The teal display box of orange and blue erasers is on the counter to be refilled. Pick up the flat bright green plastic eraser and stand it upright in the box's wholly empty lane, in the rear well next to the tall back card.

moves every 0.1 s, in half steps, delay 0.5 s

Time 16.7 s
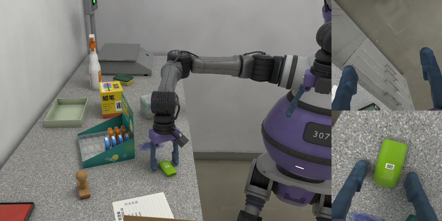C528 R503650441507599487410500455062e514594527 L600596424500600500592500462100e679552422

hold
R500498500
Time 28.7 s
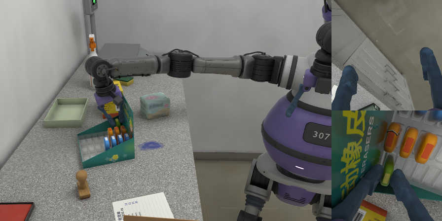C528 R459636482522597509409524465014e515592520 L600596425500600500592500462100e679553422

R504484502
R500472500499500502500
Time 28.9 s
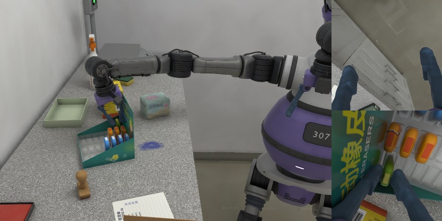C528 R459636482522597509409524465021e515592520 L600596425500600500592500462100e679553422

R496456498498500506500
R487440494494500513500
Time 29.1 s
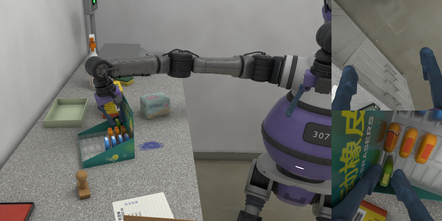C528 R459636483522597509409524465017e515592520 L600596425500600500592500462100e679553422

R475428492491500522500
R469424487489500530500
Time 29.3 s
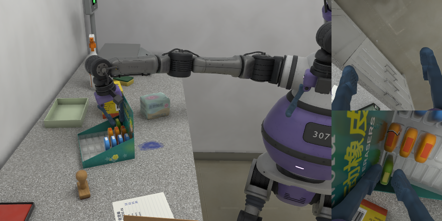C528 R459635482522597509409523465017e515591520 L600596425500600500592500462100e679553422

R466424488488500532540
R470434489489500526540
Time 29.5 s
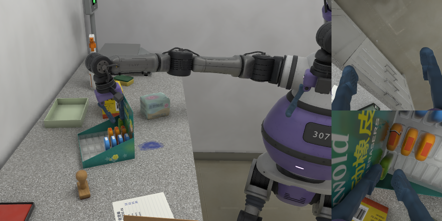C528 R459630482521597508409522465017e515589520 L600596425500600500592500462100e679553422

R477450492492500518540
R485472494497500512540e504482502
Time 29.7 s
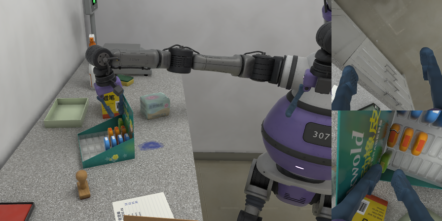C528 R457623482515599505408515464017e515586521 L600596425500600500592500462100e679553422

R494490498498500506522
R498500499499500502500
